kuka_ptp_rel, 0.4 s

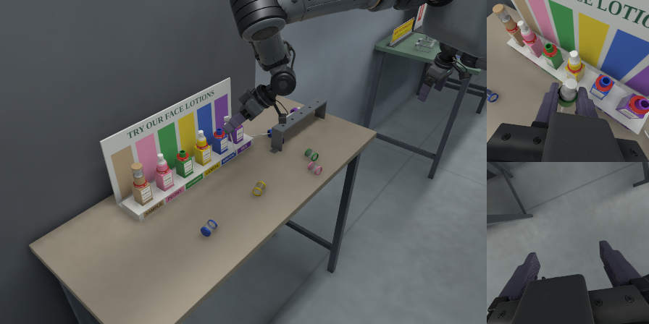R joints -29 10 -7 129 -5 -89 1, 299 -238 933, 19 -6 -98, 25 -96 11, 94. L joints 39 86 -83 120 -60 -69 173, 288 569 991, 26 68 -69, 81 -54 -23, 29. Torso joints 578. Base. Camera -647 919 1611, 73 -31 -60, -39 -92 0

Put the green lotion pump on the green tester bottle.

R: PTP_REL {A1 0.04, A2 -0.17, A3 0.08, A4 0.59, A5 -0.03, A6 -0.64, A7 -0.14}
L: PTP_REL {A1 -22.91, A2 1.85, A3 23.59, A4 -0.38, A5 2.64, A6 -0.47, A7 0.21}
L: GRIP(19.1)
SET_torso({t1 -4.0})
